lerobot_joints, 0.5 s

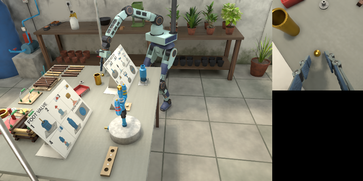R joints 16 63 22 67 -25 34 3, 756 -27 57, 35 5 -94, 13 -99 -1, 47. Torso joints 362. Base. Camera 1628 1414 915, -55 -62 -56, -72 69 -6
{"j1.pos": 15.7, "j2.pos": 62.7, "j3.pos": 22.4, "j4.pos": 66.8, "j5.pos": -25.2, "j6.pos": 34.3, "j7.pos": 2.8, "grip.pos": 34, "t1.pos": 362.3, "forward.pos": 0.0, "left.pos": 0.0, "turn_left.pos": 0.0}

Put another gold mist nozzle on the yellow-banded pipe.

{"j1.pos": 14.3, "j2.pos": 67.4, "j3.pos": 21.7, "j4.pos": 62.0, "j5.pos": -25.4, "j6.pos": 33.9, "j7.pos": 2.4, "grip.pos": 34, "t1.pos": 362.3, "forward.pos": 0.1, "left.pos": 0.0, "turn_left.pos": 0.0}
